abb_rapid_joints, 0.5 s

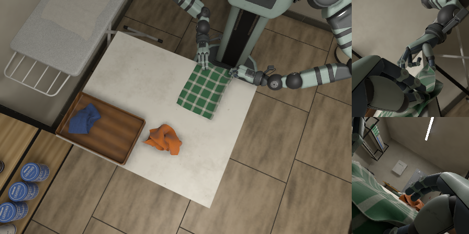R joints 0 46 91 117 -68 -7 -148, 317 -88 13, 69 43 -58, 62 6 78, 57, tips 13 3 105, 20 73 105, 5 73 105, -8 33 55. L joints 53 59 81 117 9 -19 -138, 302 39 24, 0 -57 -82, 0 82 -57, 0, tips 11 -33 105, 22 -39 104, 4 -42 106, -8 -36 47. Torso joints 760. Base. Camera 867 10 1065, -24 -12 -96, -41 91 -1
T_ROB_R: MoveAbsJ [0.0,46.2,90.7,116.6,-68.1,-7.3,-148.5], vmax, fine, tool0;
T_ROB_R: g_MoveTo 57.1;
T_ROB_R: Set_thumb [13.4,3.3,104.8];
T_ROB_R: Set_index [19.5,72.7,105.0];
T_ROB_R: Set_middle [4.9,73.2,105.2];
T_ROB_R: Set_ring [-8.1,33.4,55.0];
T_ROB_L: MoveAbsJ [52.6,58.8,81.0,117.1,8.6,-19.2,-138.2], vmax, fine, tool0;
T_ROB_L: g_MoveTo 0.0;
T_ROB_L: Set_thumb [11.5,-32.8,104.9];
T_ROB_L: Set_index [21.6,-38.9,104.2];
T_ROB_L: Set_middle [4.3,-41.8,105.9];
T_ROB_L: Set_ring [-8.4,-35.8,47.0];
Set_torso [759.9];
Set_base [0.0,0.0,0.0];

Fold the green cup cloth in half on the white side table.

T_ROB_R: MoveAbsJ [0.4,49.8,90.5,118.0,-68.6,-8.1,-146.4], vmax, fine, tool0;
T_ROB_R: g_MoveTo 52.1;
T_ROB_R: Set_thumb [11.5,8.6,104.7];
T_ROB_R: Set_index [19.5,72.9,105.0];
T_ROB_R: Set_middle [4.9,73.4,105.3];
T_ROB_R: Set_ring [-8.1,33.4,55.1];
T_ROB_L: Set_thumb [15.5,-56.4,94.3];
T_ROB_L: Set_index [16.8,-30.8,100.1];
T_ROB_L: Set_middle [3.6,-29.9,98.7];
T_ROB_L: Set_ring [-8.4,-35.7,47.3];
Set_base [0.1,0.0,0.0];
